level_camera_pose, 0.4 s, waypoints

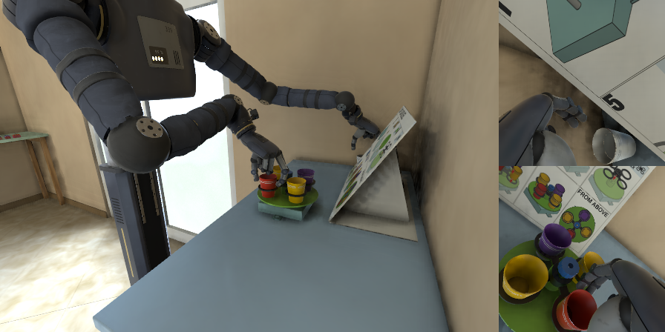R 43 239 623, -1 100 0, 86 1 -50, 57, tips 15 11 124, 24 83 125, 6 83 125, -10 42 59, -22 41 53. L 460 239 941, 6 93 35, -98 0 17, 66, tips 15 -6 124, 24 -87 126, 6 -87 125, -10 -40 66, -21 -39 60. Base. Camera 336, -1 30 95, 100 4 0
R511560406499600500586501450057t500500500i500500500m500500500r500500500l500500500 L615560485506593535402500517066t500500500i500500500m500500500r500500500l500500500 B500500500

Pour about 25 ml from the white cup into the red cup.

R511557406499600500586501450064t500496500i500503500m500504500r500500505l500499505 L615562485506593535402500517066l499500500
